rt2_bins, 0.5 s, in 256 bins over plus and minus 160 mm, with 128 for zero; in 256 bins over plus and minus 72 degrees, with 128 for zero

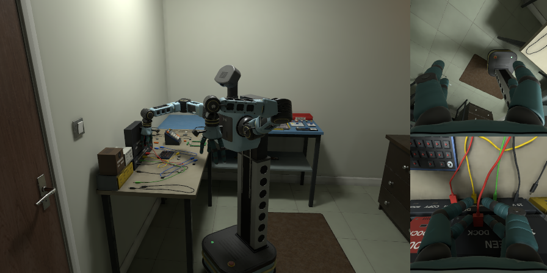R 453 -475 925, 8 -6 -99, 59 81 0, 12, tips 19 -15 130, 19 13 129, -19 17 130, -19 -18 131. L 411 367 1136, 0 0 -100, -1 -100 0, 112, tips 19 66 131, 19 -66 131, -19 -66 131, -19 66 131. Base. Camera 977 1369 1600, -45 -84 -31, -88 47 -1

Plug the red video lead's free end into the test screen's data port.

0 125 133 142 128 128 128 219 128 131 128 128 126 128 128 126 128 128 130 128 127 128 128 128 128 128 0 128 128 128 128 128 128 128 128 128 128 128 128 128 128 128
